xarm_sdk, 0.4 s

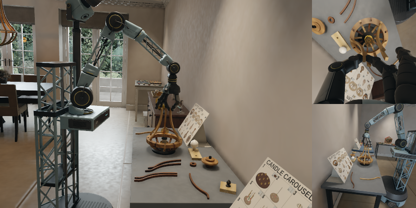R 617 189 321, 1 5 -100, -91 42 1, 3, tips 0 -14 175, 30 97 176, 0 13 177, -30 95 176. Base. Camera 655 -1475 674, -8 98 -20, 99 10 5
arm.set_servo_cartesian([616.9, 189.5, 320.7, 179.4, 2.8, -114.6])
arm.set_gripper_position(19)
arm.move_thumb(0.0, -13.9, 175.2)
arm.move_index(30.3, 97.0, 175.8)
arm.move_middle(0.0, 12.7, 177.4)
arm.move_ring(-30.3, 95.1, 176.5)
base.move(0.0, 0.0, 0.0)

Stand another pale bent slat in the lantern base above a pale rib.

arm.set_servo_cartesian([616.9, 189.0, 310.1, 179.5, 2.8, -114.6])
arm.set_gripper_position(0)
arm.move_thumb(0.0, -3.0, 170.7)
arm.move_index(30.3, 97.3, 175.6)
arm.move_middle(0.0, -4.2, 169.5)
arm.move_ring(-30.3, 95.6, 175.9)
